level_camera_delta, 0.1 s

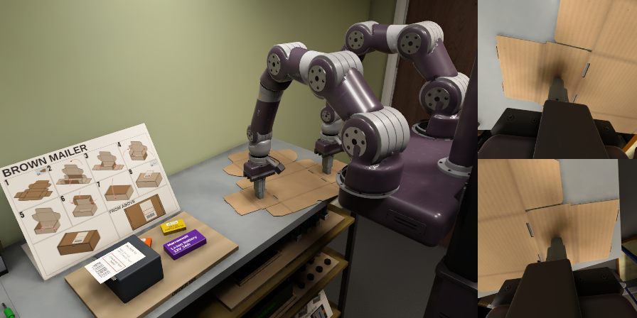R 311 667 1196, 0 100 0, 85 0 52, 0. L 52 667 1040, 0 100 0, 85 0 53, 0. Base. Camera 682, -1 46 89, 100 3 0

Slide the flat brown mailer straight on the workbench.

R468504505501490500500 L484504481500489500500 B500500500
